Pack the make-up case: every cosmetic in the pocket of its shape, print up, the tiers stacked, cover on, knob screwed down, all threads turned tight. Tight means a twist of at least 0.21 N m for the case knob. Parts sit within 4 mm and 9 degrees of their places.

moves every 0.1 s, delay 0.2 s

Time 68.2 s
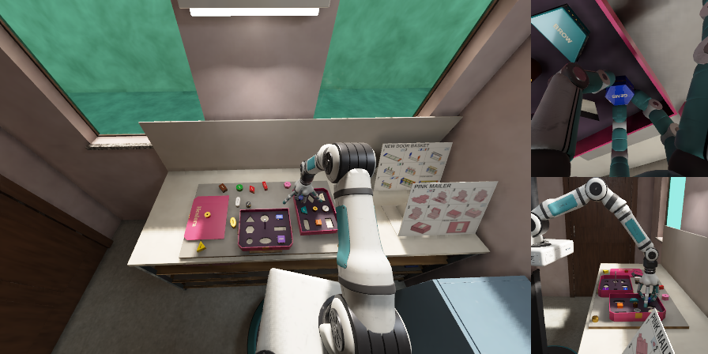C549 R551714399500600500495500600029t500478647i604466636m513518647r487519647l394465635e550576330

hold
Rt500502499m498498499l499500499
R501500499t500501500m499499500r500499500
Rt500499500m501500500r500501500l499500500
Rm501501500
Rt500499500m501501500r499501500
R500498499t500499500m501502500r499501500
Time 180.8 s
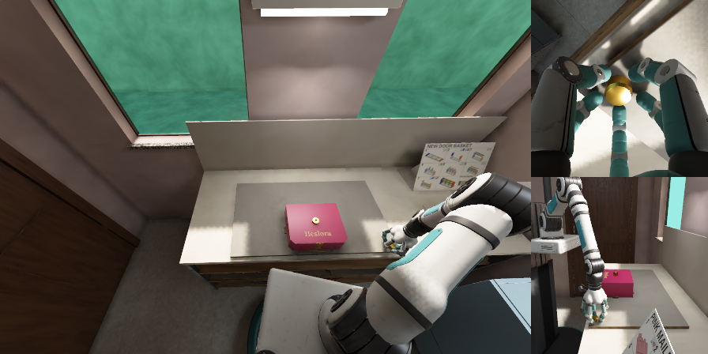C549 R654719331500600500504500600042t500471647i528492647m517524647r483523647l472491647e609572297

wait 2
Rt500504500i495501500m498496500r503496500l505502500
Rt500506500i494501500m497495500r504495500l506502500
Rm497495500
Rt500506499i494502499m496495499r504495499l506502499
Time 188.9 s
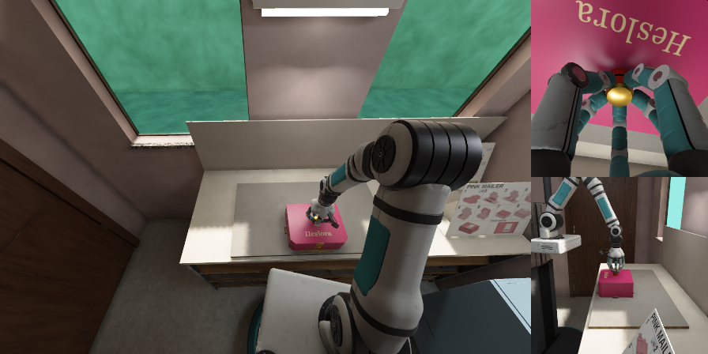C549 R560691353500600500425500566025t500479646i520494646m512516646r488516646l480493646e554542299

R501500499500535500500
R501499499500535500500
R501499499500536500500
R501500499501536500500
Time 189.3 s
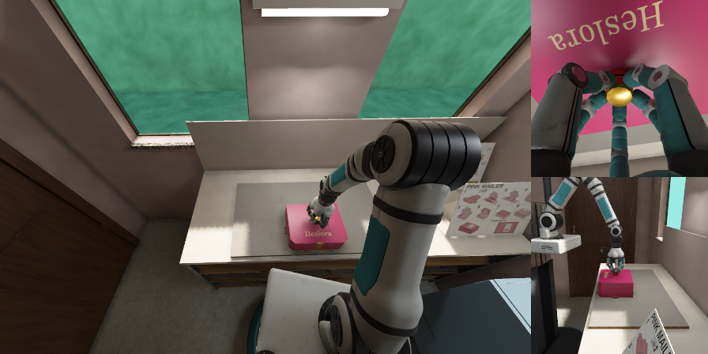C549 R560691353500600500469500595025t500479646i520493646m512516646r488516646l480493646e554542299

R501500499501535500500
R501499499500535500500
R501500499500536500500
R501500499500536500500
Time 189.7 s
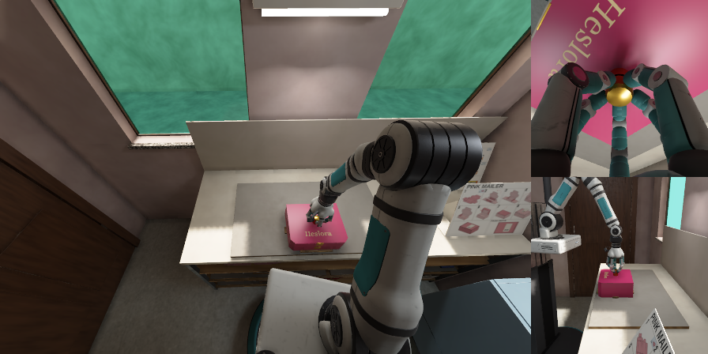C549 R560691353500600500530500595025t500479646i520493646m512516646r488516646l480493646e554542299

R501499499500535500500
R501499499500535500500
R500500499501535500500
R500500499501535500500
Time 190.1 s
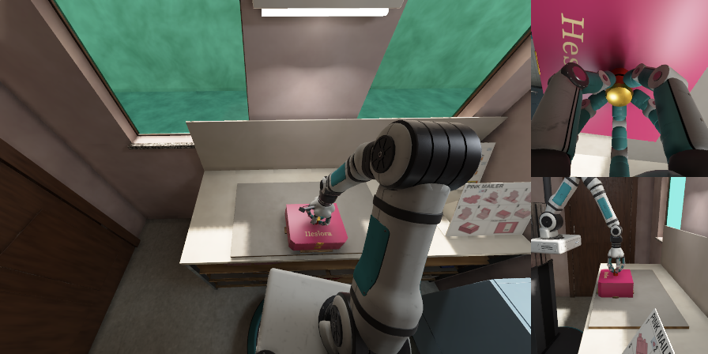C549 R560691353500600499575500566025t500479646i520493646m512516646r488516646l480493646e554542299

R501499499500536500500
R501499499500536500500
R500500499500535500500
R500500499501535500500
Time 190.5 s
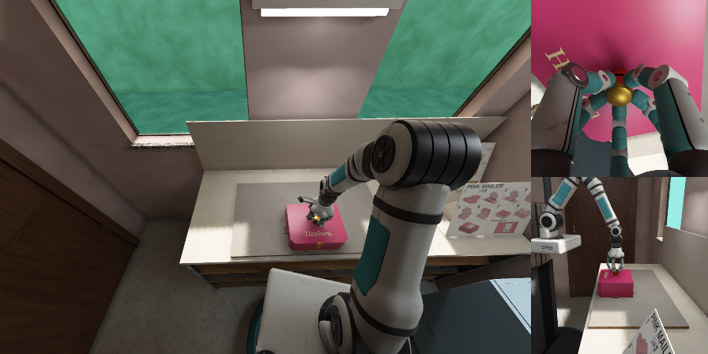C549 R560691353500600500597500524025t500479646i520493646m512516646r488516646l480493646e554542299

R501500499501535500500
R501500499500535500500
R501499500500536500500
R501499500500536500500
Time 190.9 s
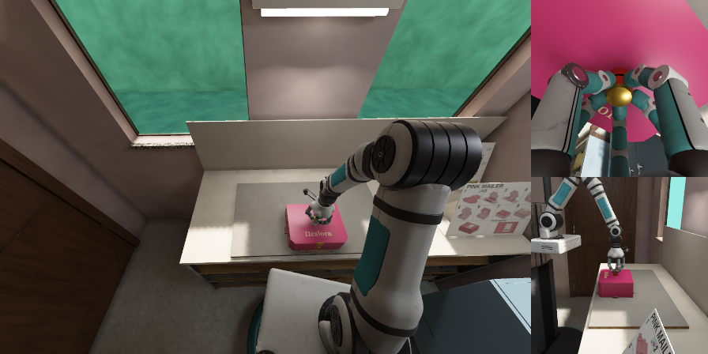C549 R560691353500600500593500464025t500479646i520494646m512516646r488516646l480493646e554542300

R501500500501535500500
R501500500501535500500
R501499500500535500500
R501499500500536500500
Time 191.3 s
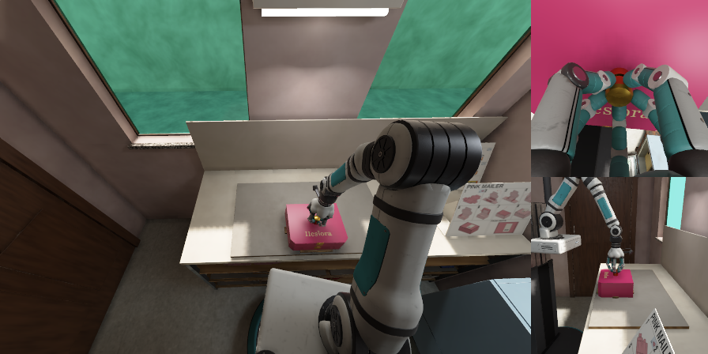C549 R560691353500600500566500425025t500479646i520494646m512516646r488516646l480493646e554542300

R501500500500536500500
R501500500501534500500
R501500500501521500500
R501500500500507500500
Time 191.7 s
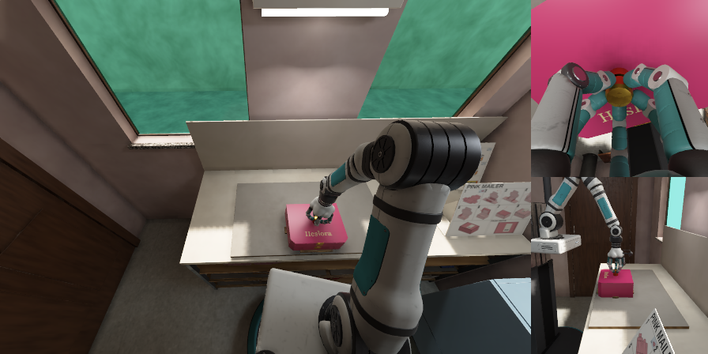C549 R560691353500600500518500402025t500479646i520494646m512516646r488516646l480493646e554542300

hold
hold
R501499499500500500500
hold
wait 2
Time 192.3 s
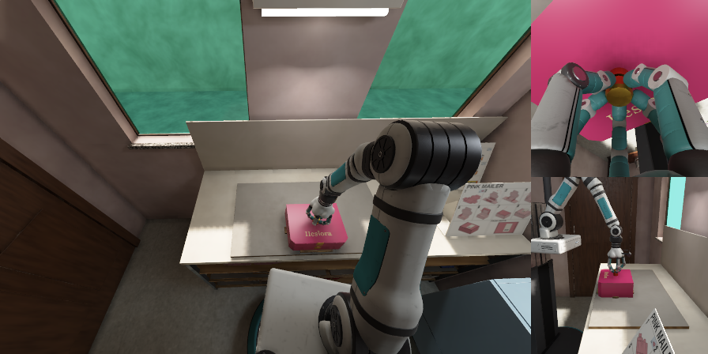C549 R560691353500600499505499400025t500479646i520494646m512516646r488516646l480493646e554542299

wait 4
R501500499500499500500t500508496i488502494m492492494r506491495l512502494
R501500500501498500500t500503498i496501498m497497498r502497498l504501498
R501500500501497500500t500499500i501500500m501500500r500501500l499500500
R501500499500497500500m501500500
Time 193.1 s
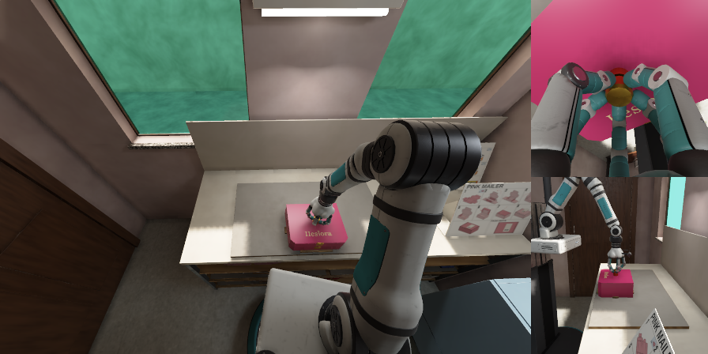C549 R560691353500600500506500400025t500479646i520494646m512517646r488516646l480493647e554542300

R501500499500496500500t500499500i501499500m501500500r500501500
R501500499500491500500t500499500m501500500l499500500
R501500499500474500500t500497500i503498500m502502500r499502500l497499500
R500499499500457500500t500497500
